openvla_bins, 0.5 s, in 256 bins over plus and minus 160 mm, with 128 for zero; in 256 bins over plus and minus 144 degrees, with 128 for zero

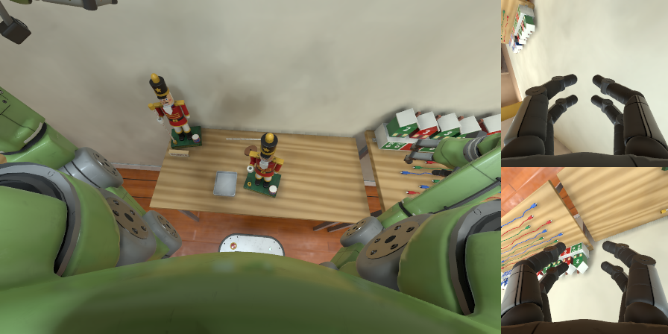R 499 -17 529, 20 9 98, -86 -46 22, 54, tips 18 -35 147, 18 35 147, -18 35 147, -18 -35 147. L -204 -277 252, 66 -49 56, -66 -74 14, 22, tips 18 19 146, 18 -19 147, -18 -19 146, -18 19 147. Base. Camera 930, 0 -43 -90

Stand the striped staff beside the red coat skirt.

127 127 128 128 128 128 112 128 128 128 128 128 128 128 128 128 128 128 128 127 128 128 128 128 128 45 128 128 128 128 128 128 128 128 128 128 128 128 212 200 128
